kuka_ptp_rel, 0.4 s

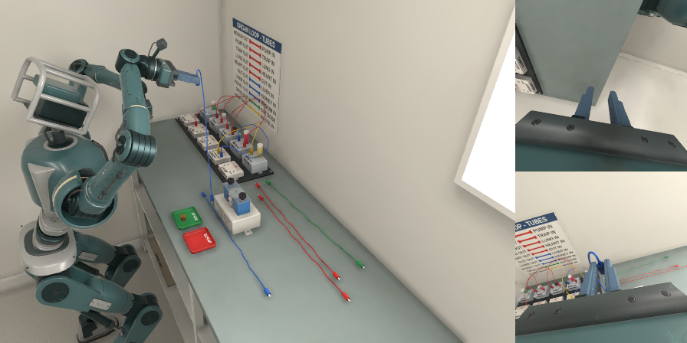R joints 149 34 -88 98 -102 94 66, 448 -150 504, 93 -12 -36, -12 -99 1, 13. L joints 142 50 -118 122 -67 107 -28, 341 279 175, -1 40 -92, -100 -1 0, 28. Torso joints 288. Base. Camera 0 -1313 973, 42 72 -55, 87 -50 2

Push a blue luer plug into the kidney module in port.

R: PTP_REL {A1 0.02, A2 0.12, A3 0.03, A4 0.08, A5 0.02, A6 0.01, A7 -0.01}
R: GRIP(0.0)
L: PTP_REL {A1 0.03, A2 -0.08, A3 0.04, A4 0.02, A5 0.08, A6 0.01, A7 0.09}
SET_base({forward 5.3, left 50.5, turn_left -2.07})
